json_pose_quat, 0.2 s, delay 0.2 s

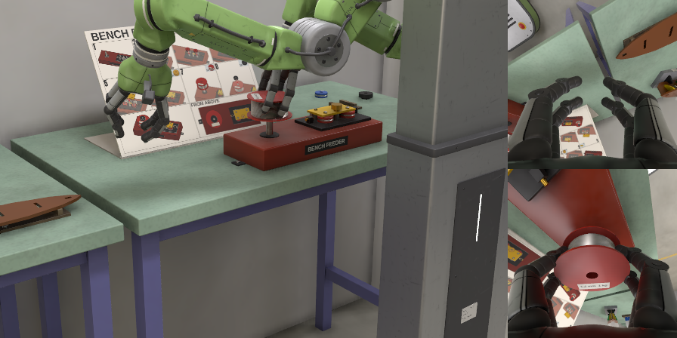R 326 91 121, 15 26 -95, -86 50 0, 65, tips 18 -41 146, 18 40 146, -18 42 146, -18 -42 146. L 244 480 157, 41 4 -91, 42 88 22, 30, tips 18 23 146, 18 -23 146, -18 -23 147, -18 23 147. Base. Camera -1003 1163 569, 75 -58 -33, -61 -79 0
{"right": {"position": [0.326, 0.091, 0.121], "rotation": [0.131, -0.492, 0.858, 0.077], "gripper": 0.065, "thumb": [0.018, -0.041, 0.146], "index": [0.018, 0.040, 0.146], "middle": [-0.018, 0.042, 0.146], "ring": [-0.018, -0.042, 0.146]}, "left": {"position": [0.244, 0.480, 0.157], "rotation": [0.197, 0.234, 0.950, 0.067], "gripper": 0.030, "thumb": [0.018, 0.023, 0.146], "index": [0.018, -0.023, 0.146], "middle": [-0.018, -0.023, 0.147], "ring": [-0.018, 0.023, 0.147]}, "base": [0.000, 0.000, 0.000]}

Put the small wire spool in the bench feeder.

{"right": {"position": [0.325, 0.090, 0.086], "rotation": [0.132, -0.491, 0.857, 0.077], "gripper": 0.051, "thumb": [0.018, -0.021, 0.143], "index": [0.018, 0.006, 0.137], "middle": [-0.018, 0.010, 0.140], "ring": [-0.018, -0.010, 0.139]}, "left": {"position": [0.243, 0.480, 0.157], "middle": [-0.018, -0.022, 0.146]}}
